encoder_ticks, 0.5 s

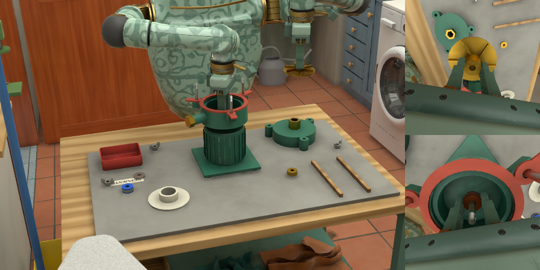R joints 112 20 -99 95 -111 101 -18, 490 -56 176, 0 0 -100, 86 -51 0, 30. L joints 113 36 -80 97 154 -135 1, 491 169 296, -1 0 -100, 92 -39 -1, 28. Torso joints 274. Base. Camera 1910 -436 836, -87 19 -45, 24 97 -4
3322,2278,919,3128,789,3201,1848,30,3338,2460,1137,3149,3797,517,2058,28,274,0,0,2048

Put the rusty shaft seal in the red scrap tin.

3347,2277,926,3123,805,3223,1833,0,3340,2461,1136,3151,3799,517,2060,0,274,0,0,2048
